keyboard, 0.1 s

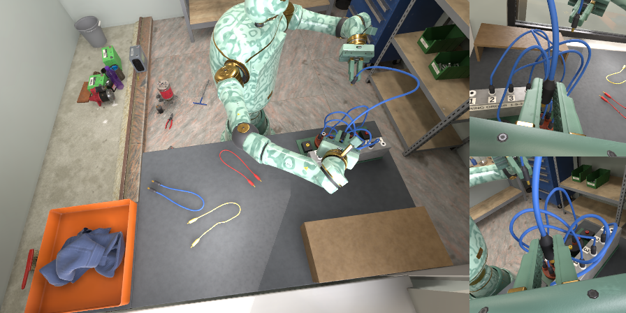R 310 683 409, 45 35 82, 87 1 -49, 14. L 404 680 662, -13 35 -93, -99 0 14, 14. Base. Camera 1028, -6 89 45, 100 7 0

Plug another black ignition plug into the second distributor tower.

R> f5 w1 x14 L> a1 f11 s2 x14
